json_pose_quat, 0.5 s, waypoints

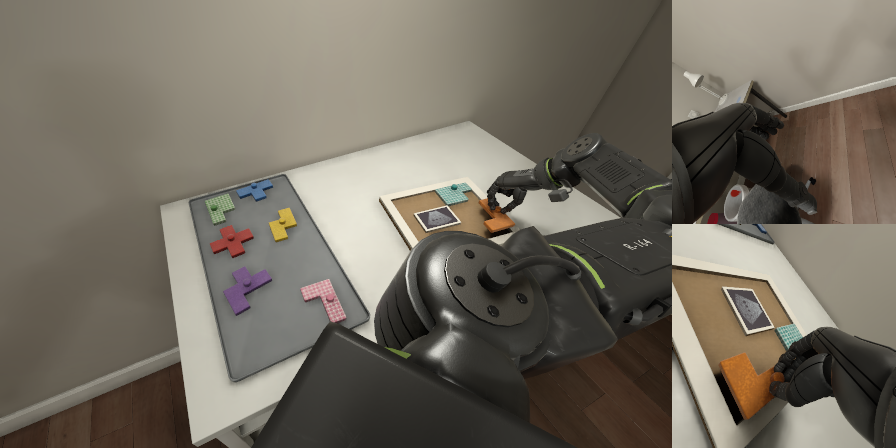R 17 -730 859, 0 0 -100, 96 -27 0, 8, tips 12 29 104, 18 51 104, 3 49 103, -8 34 55, -18 33 50. L 281 412 1056, 0 0 -100, -100 0 0, 81, tips 13 10 103, 18 -89 104, 3 -90 105, -11 -90 102, -24 -88 86. Base. Head -61 46. Camera 88 -71 1367, 34 -61 -72, -87 -49 0
{"right": {"position": [0.017, -0.730, 0.859], "rotation": [0.001, -0.795, -0.606, -0.003], "gripper": 0.008, "thumb": [0.012, 0.029, 0.104], "index": [0.018, 0.051, 0.104], "middle": [0.003, 0.049, 0.103], "ring": [-0.008, 0.034, 0.055], "little": [-0.018, 0.033, 0.050]}, "left": {"position": [0.281, 0.412, 1.056], "rotation": [0.001, -0.707, 0.708, -0.002], "gripper": 0.081, "thumb": [0.013, 0.010, 0.103], "index": [0.018, -0.089, 0.104], "middle": [0.003, -0.090, 0.105], "ring": [-0.011, -0.090, 0.102], "little": [-0.024, -0.088, 0.086]}, "base": [0.000, 0.000, 0.000], "head": [-1.064, 0.803]}

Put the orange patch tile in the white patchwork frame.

{"right": {"position": [0.016, -0.730, 0.858], "rotation": [0.001, -0.797, -0.605, -0.001], "gripper": 0.000, "thumb": [0.013, 0.037, 0.102], "index": [0.018, 0.048, 0.104], "middle": [0.004, 0.046, 0.102], "little": [-0.018, 0.033, 0.049]}, "left": {"rotation": [0.001, -0.707, 0.707, -0.002]}}
